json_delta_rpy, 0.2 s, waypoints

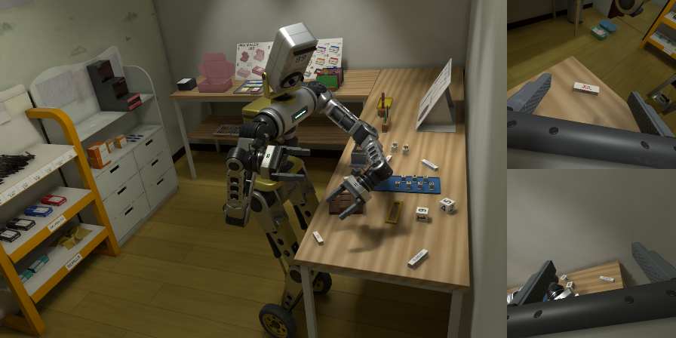R 362 -385 397, 92 38 -10, 36 -91 -18, 110. L 356 -199 125, -55 -67 -50, -78 63 0, 110. Base. Camera 995 -1326 1009, -58 66 -47, 79 60 -14

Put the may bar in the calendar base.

{"right": {"position": {"x": 0.0, "y": -0.1, "z": 0.0}}, "left": {"position": {"x": -13.2, "y": -14.3, "z": -32.5}, "rotation": {"roll": 0.1, "pitch": 0.1, "yaw": 0.0}, "grip": 0.84}, "base": {"forward": -0.1, "left": 0.0, "turn_left": 0.0}}
